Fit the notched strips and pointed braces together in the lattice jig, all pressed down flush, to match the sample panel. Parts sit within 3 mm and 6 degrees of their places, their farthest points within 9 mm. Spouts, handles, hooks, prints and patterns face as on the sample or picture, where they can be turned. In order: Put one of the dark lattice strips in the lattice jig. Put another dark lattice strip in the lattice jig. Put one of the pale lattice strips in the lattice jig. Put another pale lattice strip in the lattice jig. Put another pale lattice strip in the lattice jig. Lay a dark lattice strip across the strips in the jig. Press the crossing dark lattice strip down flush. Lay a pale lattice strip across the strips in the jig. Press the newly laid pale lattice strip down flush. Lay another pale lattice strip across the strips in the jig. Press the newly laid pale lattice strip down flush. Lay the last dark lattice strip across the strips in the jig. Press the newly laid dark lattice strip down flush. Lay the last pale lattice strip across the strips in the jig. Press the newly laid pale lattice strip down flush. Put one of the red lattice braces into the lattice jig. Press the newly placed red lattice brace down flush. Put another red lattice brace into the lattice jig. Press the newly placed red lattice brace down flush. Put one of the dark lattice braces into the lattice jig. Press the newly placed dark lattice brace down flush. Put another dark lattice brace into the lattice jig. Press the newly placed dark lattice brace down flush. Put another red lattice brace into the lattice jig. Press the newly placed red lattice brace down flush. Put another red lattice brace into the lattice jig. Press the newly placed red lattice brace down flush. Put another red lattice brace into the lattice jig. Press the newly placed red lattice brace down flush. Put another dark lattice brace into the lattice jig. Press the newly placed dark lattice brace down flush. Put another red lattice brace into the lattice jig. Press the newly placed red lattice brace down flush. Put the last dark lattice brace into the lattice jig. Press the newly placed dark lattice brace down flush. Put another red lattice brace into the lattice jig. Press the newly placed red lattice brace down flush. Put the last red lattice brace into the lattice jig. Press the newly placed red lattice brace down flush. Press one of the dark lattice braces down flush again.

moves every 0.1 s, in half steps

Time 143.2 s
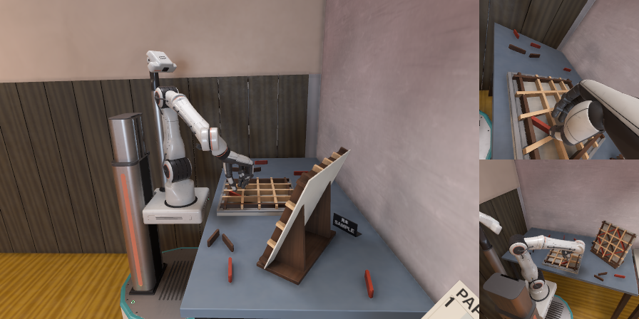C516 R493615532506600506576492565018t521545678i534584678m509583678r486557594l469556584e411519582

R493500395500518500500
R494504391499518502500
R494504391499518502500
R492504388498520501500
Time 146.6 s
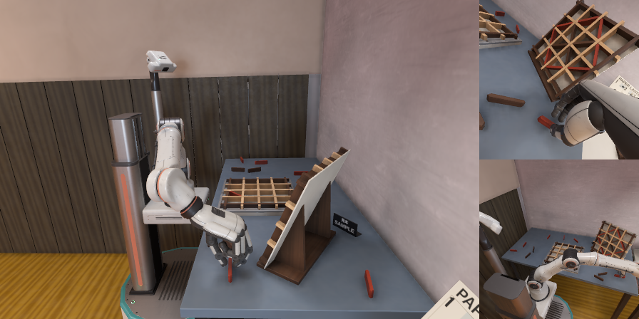C516 R486626416506600501600494502013t521549677i534584678m509583678r486557594l469556584e430546510

R499526502
R499518502
R500512500
hold
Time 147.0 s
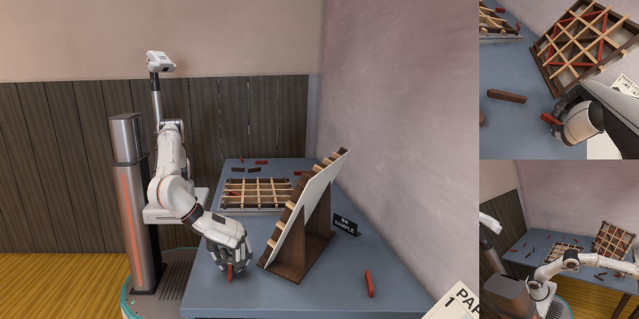C516 R486630416506600501600494502013t521549677i534584678m509583678r486557594l469556584e430547509

hold
R499500502
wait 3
R498502501
hold
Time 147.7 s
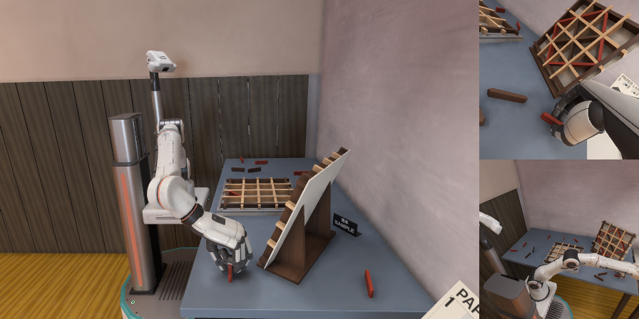C516 R486630416506600501600494502013t521549677i534584678m509583678r486557594l469556584e430547509

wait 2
Rt500505500i500496500m500495500
hold
Ri500495500m500495500
Rt500503499i499499499m500498499
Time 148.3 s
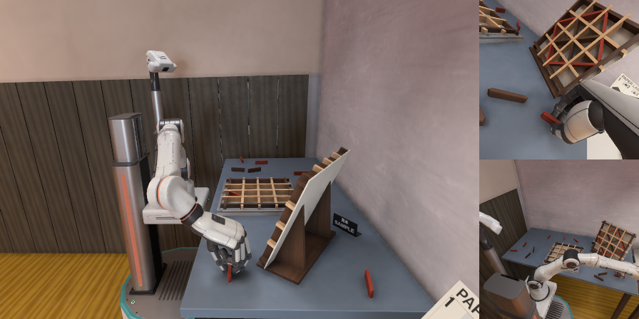C516 R486630416506600501600494502008t521551677i534581678m509580678r486557594l469556584e430547509

Rt501511496i499496498m500496497r500500497l501500498
Rt502518494i498493497m499493496r500500496l501501496
R499484502t502520493i498491497m499491496r500500496
R501454504r500500496l501501496
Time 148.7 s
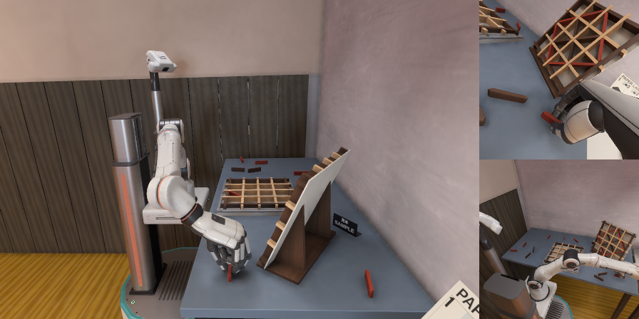C516 R485629416506600501600494502005t522553676i533581678m509579677r486557590l470557581e430547509

R505434522500496500500t502518494r500500496l501501497
R509434550500490500500r500501496l501501497
R515452576502486501500r500501496l500501497
R520476596502482501500
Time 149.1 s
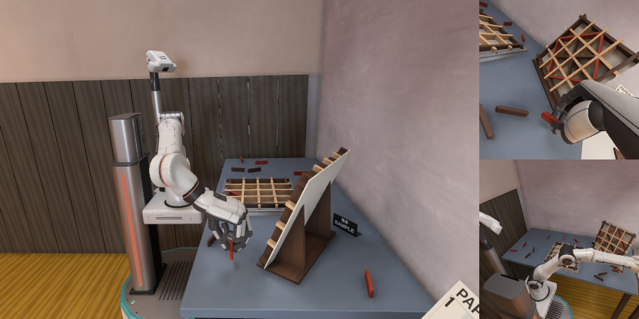C516 R487616426506600501599494508005t522553676i533580678m509579678r486558585l470558577e429539517

R522498605504478501500r500501496l500501497
R522502605504478501500
R523502608504478501500t501518494r499501497l500501497
R521502607504478501500
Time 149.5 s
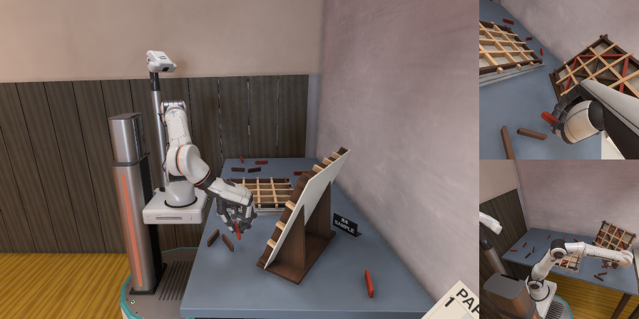C516 R492615448506600502597494524005t521553676i533580678m509579678r486559581l469559574e430530531

R521502607504478501500r499502498
R521504607506478500500
R523502609506478500500
R523504608504478501500
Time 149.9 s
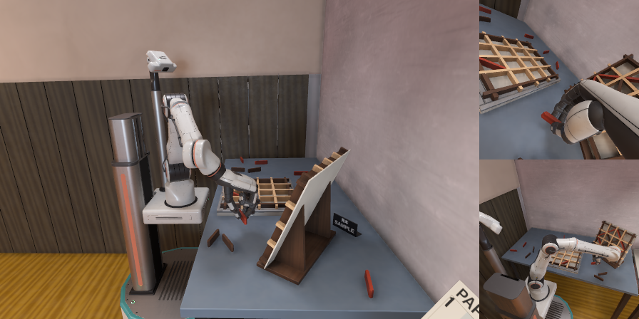C516 R496615470505600504592494539005t521553676i533580678m509579678r485560580l469560572e429525543

R523502608504476501500
R522502605504478501500
R520502605504478501500
R521504607504478501500
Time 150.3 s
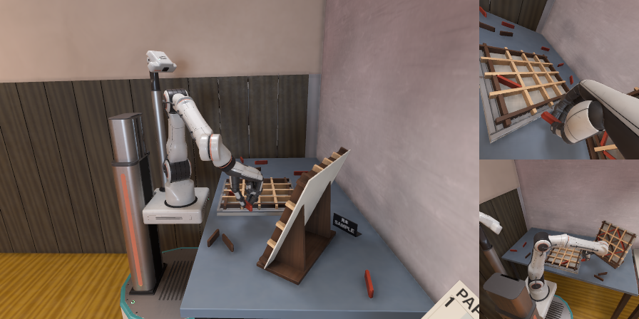C516 R500615490504600505586494552005t521553676i533580678m509579678r485560580l469560572e427521554

R522504603504478501500
R522502603506478502500
R517508583504484501500
R512522557504490501500
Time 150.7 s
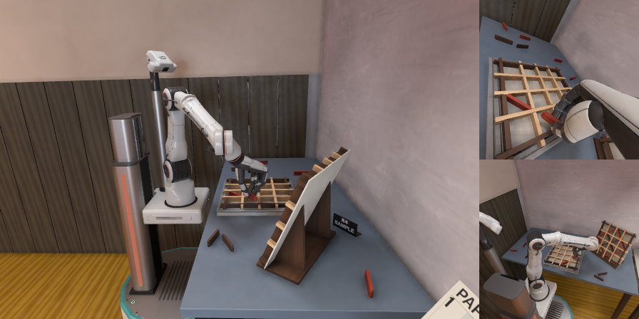C516 R505615512501600507576494564005t521553676i533580678m509579678r485560580l469560572e425519563

R504524530504494501500
R501514511
hold
R500502500501500498500
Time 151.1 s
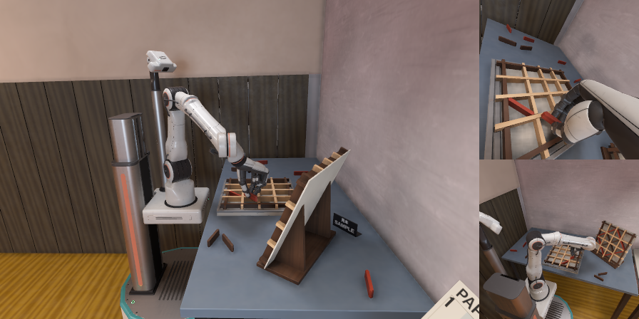C516 R506618518500600508574494567005t521553676i533580678m509579678r485560580l469560572e426519563

hold
hold
R500504500500498500500
R500508500499496502500
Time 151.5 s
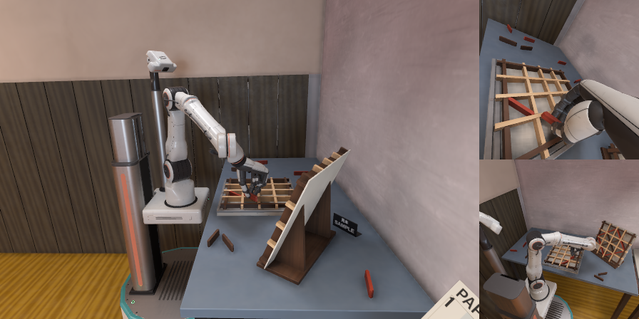C516 R506619518501600508573494568005t521553676i533580678m509579678r485560580l469560572e426519563

R501510498501496502500
R501512498503498503500
R502510499
R502506499498500499500
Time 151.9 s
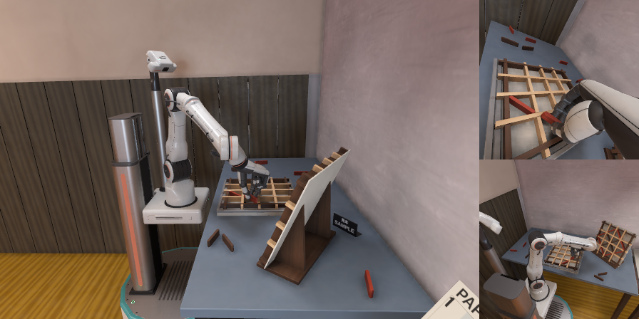C516 R506620518499600510572494569005t521553676i533580678m509579678r485560580l469560572e428520560

R500506500495500497500
R498508501493500494500
R497512503493500494500
R497514503495502495500
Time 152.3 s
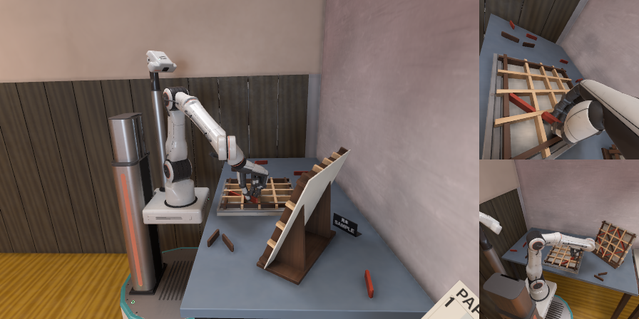C516 R506622518503600505572494569005t521553676i533580678m509579678r485560580l469560572e426519563

R498514501
hold
hold
hold
R500502500
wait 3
Rt500511497i499495499m500494498
Rt500502500i500499500m500499500
Rt500499500i500501500m500501500
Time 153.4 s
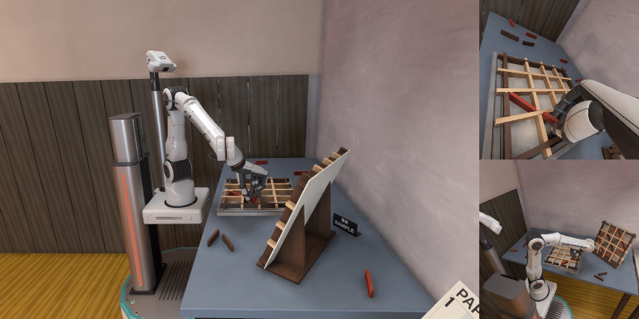C516 R506622518504600505573494569007t521552677i533581678m509580678r485560580l469560572e425519563

Rt500499500i500502500m500501500
Rt500498499m500502499
Ri500501500r501500500l499500500
hold
Rm500501500r501499502l500499502
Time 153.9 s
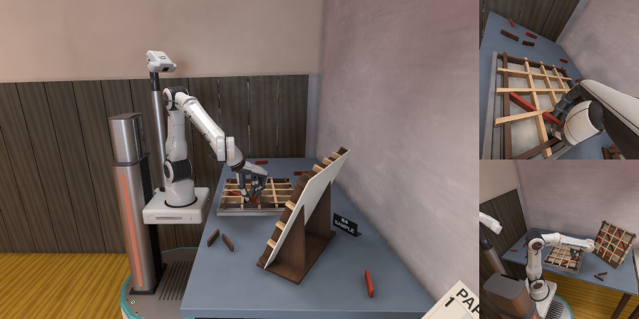C516 R506622518504600505573494569011t521550676i533583678m509582677r486560580l468559572e425519563

R500496500t500500501r500496504l501497506
R500482500m500501501r500498508l501498504
R500470500501498498500i500501500r499499506l501498507
R504468501501498496500t500499500m500501500r499500504l501499506
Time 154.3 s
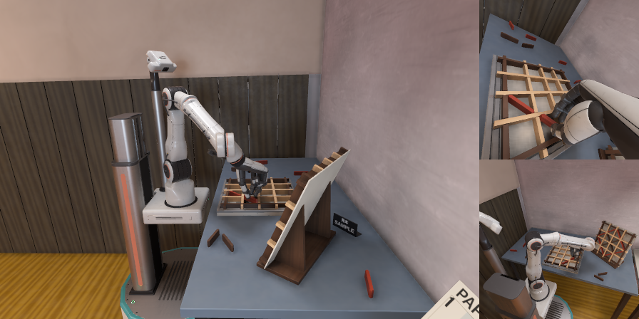C516 R506618518505600505572493569012t521550677i533583678m509583678r486557588l469556580e424519564

R511478505503500495500r500500503l501499506
R524492511r500500503
R526506511502500501500r500500503
R515514506r500500503
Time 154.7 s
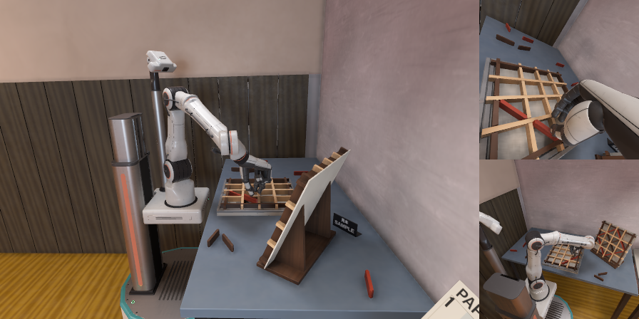C516 R511616520506600506572491569013t521549677i533584678m509584678r486557591l469556584e425519564

R502518501r500500503
R498520499500500500500
R498522499t501500500
R500524500
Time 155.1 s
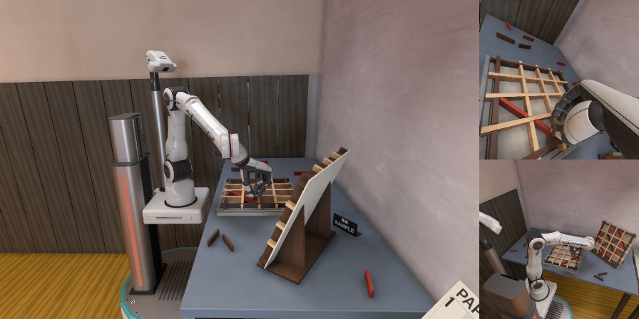C516 R511620520505600506572492569012t521550676i533584678m509584678r486557594l469556584e426519563

R498522499
R496522499t501499501
R495520497
Rt500497501
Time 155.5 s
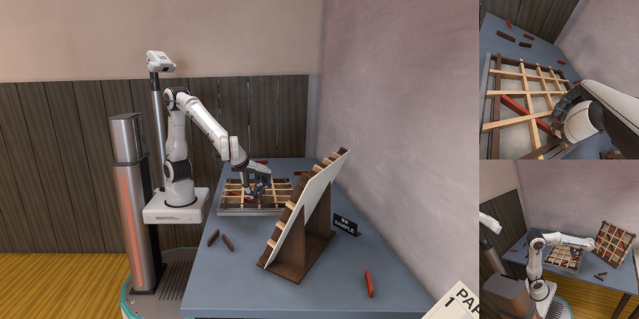C516 R510621519505600506572492569009t522553676i533584678m509584678r486557594l469556584e427519562

hold
Rt500494501
Rt499493502
R499512502t499492502
R499502504t499491502
R499486498t499491502
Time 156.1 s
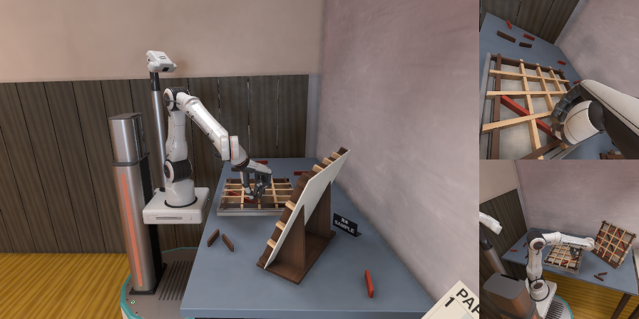C516 R510621519505600506572492569012t521551676i533584678m509584678r486557594l469556584e427519562

R492468483501502498500t500493502
R484464460500506500500t500501500
R472480433500510500500t500504499
R465498408500512500500t500505499
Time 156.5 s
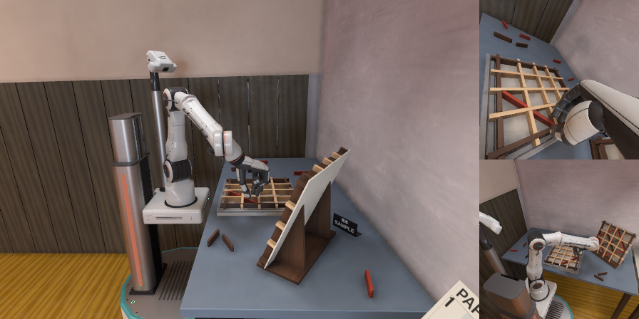C516 R506615508506600506575491565015t521547677i533584678m509584678r486557594l470556584e426519561

R458504400499512502500
R459504398499514502500
R460504400498514501500
R459504398497512503500
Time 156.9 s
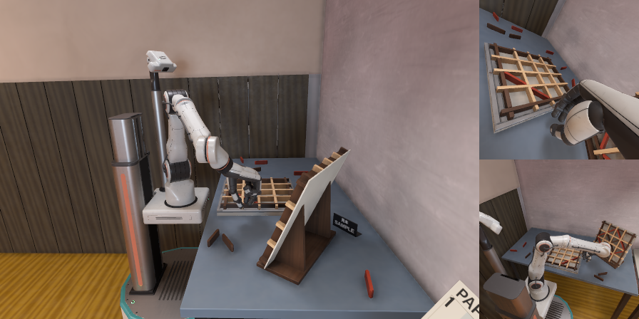C516 R497615486507600506582491557013t521549677i533584678m509584678r486557594l470556584e428522551

R459502398497512503500
R460502400498514501500
R460502400498514501500
R460504400498512501500
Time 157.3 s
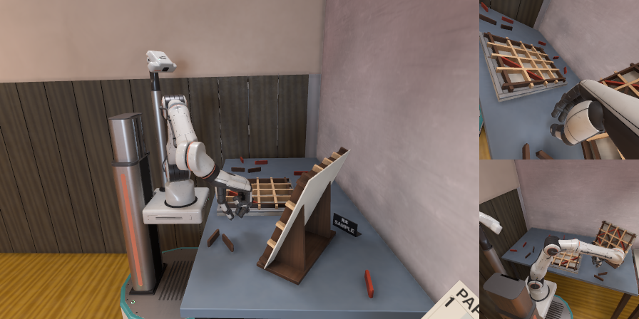C516 R490615467506600505586492550013t521549677i533584678m509584678r486557594l470556584e429526538

R462506403498512501500
R468516419498510501500
R481536454498506501500
R494544484
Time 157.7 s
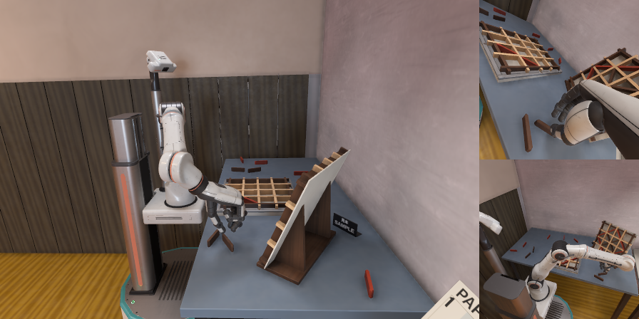C516 R483620450506600505590493544013t521549677i533584678m509584678r486557594l470556584e428533526

R501528498498502501500
hold
hold
hold
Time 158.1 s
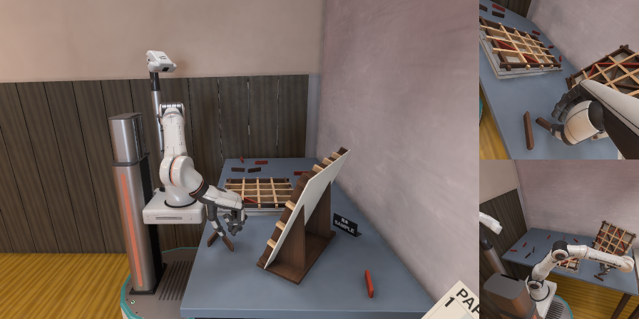C516 R483622450506600504590493543013t521549677i533584678m509584678r486557594l470556584e429533526

R500512500
R500524500
R499532502
R499530502
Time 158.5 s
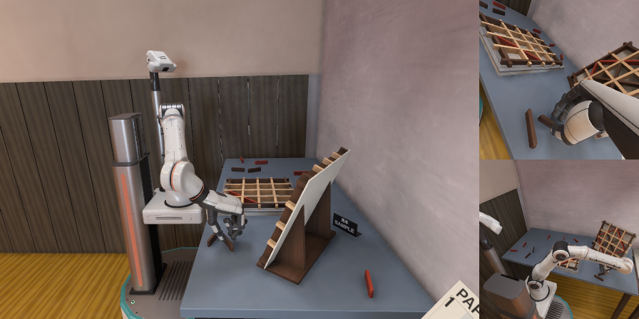C516 R483627450505600504590494543013t521549677i533584678m509584678r486557594l470556584e429534525

R500526500
R500520500
R499512502
hold
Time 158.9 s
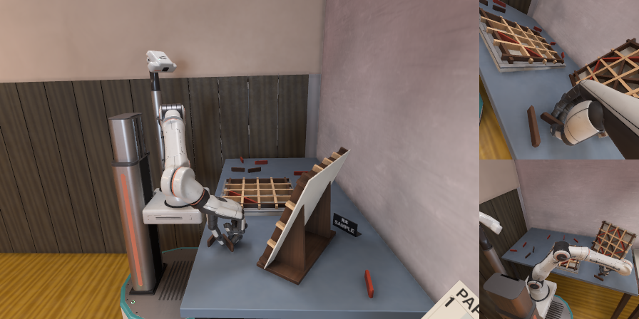C516 R483630450505600504590493543013t521549677i533584678m509584678r486557594l470556584e429534524

hold
hold
Rt500503500i500497500m500498500
Rt500505500i500495500m500495500
Rt500505500
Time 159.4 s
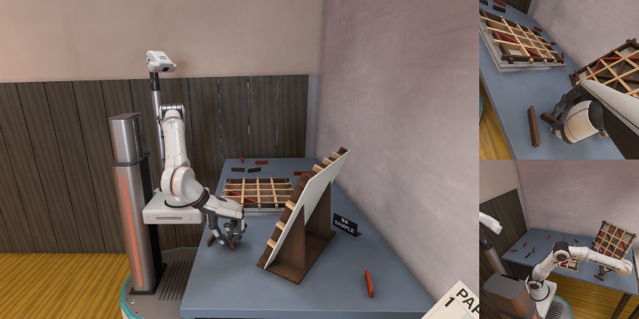C516 R483630450506600504590493543008t521552677i533581678m509581678r486557594l470556584e429534524

Rt500501500m500499500
Rt501508497i500497498m500498498r500500499l501500499
Rt502515495i499494498m499494497r500500496l501501496
R500498500t502521493i498491497m499491496
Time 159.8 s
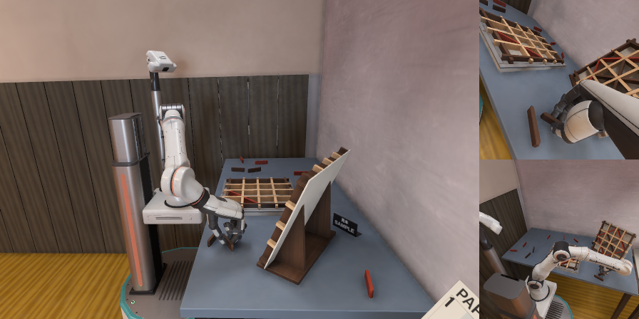C516 R483630450506600504590493543006t521553676i534580678m509581677r486557592l470556583e429534524

R501470502t502519493i498491497r500500496l501501496
R504442509500498500500t502519493i498490496r500500496l501501497
R515432535500496500500r500500496l500501497
R531444562502494501500r500501496l500500497
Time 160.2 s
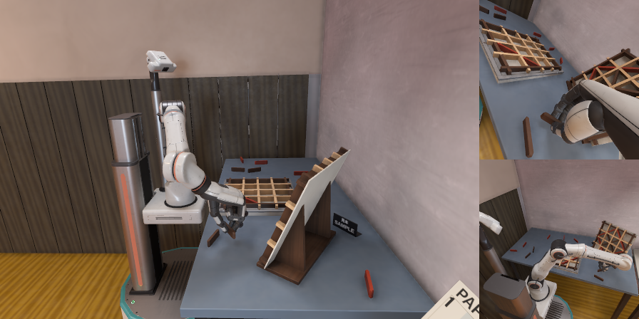C516 R485618455506600504589493545005t521554676i533580678m509580677r486557586l470558577e429531528

R542466584501492502500r500501496l500501497
R546488593501490502500
R548500598502490501500r499501496l500501497
R548502600502490499500
